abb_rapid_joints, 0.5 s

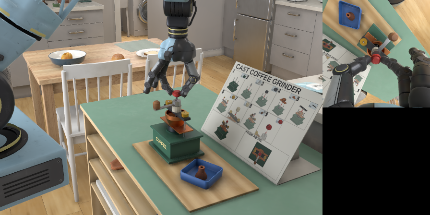R joints 16 38 39 105 -31 48 -78, 689 152 1022, 0 0 -100, -45 89 0, 23, tips 0 -26 175, 30 95 177, 0 21 178, -30 95 176. Torso joints 565. Camera -69 -703 1445, 58 72 -39, 78 -63 0
MoveAbsJ [15.8,38.1,39.4,105.1,-31.4,48.2,-77.7], vmax, fine, tool0;
g_MoveTo 23.5;
Set_thumb [0.0,-25.8,175.4];
Set_index [30.3,94.8,176.5];
Set_middle [0.0,21.0,177.7];
Set_ring [-30.3,94.8,176.0];
Set_torso [565.4];

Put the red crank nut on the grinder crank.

MoveAbsJ [15.4,38.7,38.7,105.4,-32.0,47.2,-77.2], vmax, fine, tool0;
g_MoveTo 8.7;
Set_thumb [0.0,-14.2,171.6];
Set_index [30.3,94.7,176.6];
Set_middle [0.0,4.8,171.5];
Set_ring [-30.3,94.8,176.1];
